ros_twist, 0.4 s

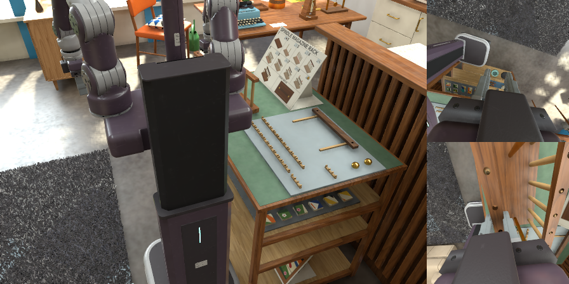R 498 -291 216, 0 -1 -100, 13 -99 0, 25. L 308 275 298, 0 0 -100, 99 12 0, 34. Base. Camera -883 188 908, 74 -26 -62, -34 -94 -1

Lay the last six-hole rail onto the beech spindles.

right_twist: {linear: {x: -0.002, y: 0.004, z: -0.047}, angular: {x: 0.01, y: -0.01, z: 0.00}}
right_gripper: {position: 0.000}
left_twist: {linear: {x: 0.000, y: 0.000, z: 0.000}, angular: {x: 0.00, y: 0.00, z: 0.00}}
left_gripper: {position: 0.034}
cmd_vel: {linear: {x: 0.000, y: 0.000}, angular: {z: 0.000}}
